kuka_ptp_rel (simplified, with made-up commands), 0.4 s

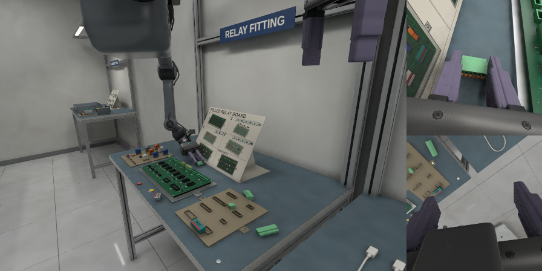R joints -9 131 7 137 -56 24 150, 329 -360 462, 0 0 -100, 0 -100 0, 94. L joints 7 61 -98 71 37 40 -137, 182 342 17, 40 -76 -50, -88 -47 0, 31. Torso joints 621. Base. Camera 94 -671 443, 11 95 -28, 99 -13 -4

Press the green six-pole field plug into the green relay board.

R: PTP_REL {A1 0.05, A2 0.01, A3 -0.04, A4 -0.04, A5 -0.03, A6 0.03, A7 -0.07}
L: PTP_REL {A1 6.70, A2 10.40, A3 -3.17, A4 15.39, A5 -15.68, A6 -8.12, A7 7.40}
L: GRIP(0.3)
